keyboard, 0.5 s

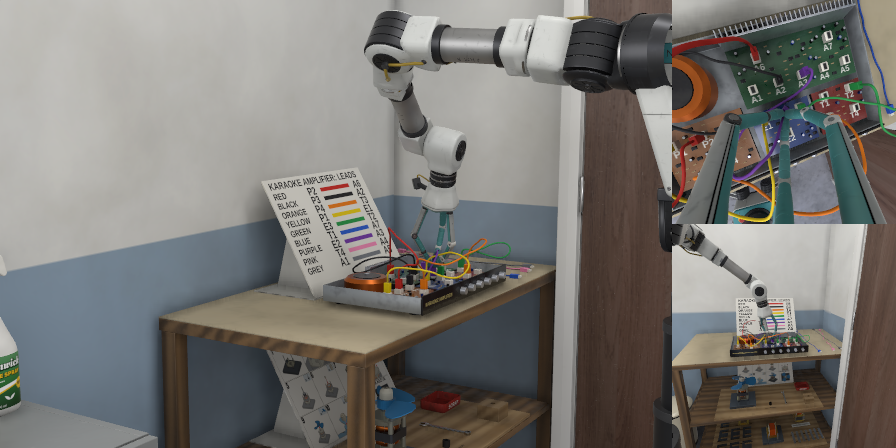R 226 427 2282, -6 94 32, 99 1 16, 0, tips 0 -6 201, 5 4 201, -4 4 200. Base. Camera 1345, 0 15 99, 100 0 0

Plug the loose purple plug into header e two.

> d18 r15 s13 k14 e19 j5 z5
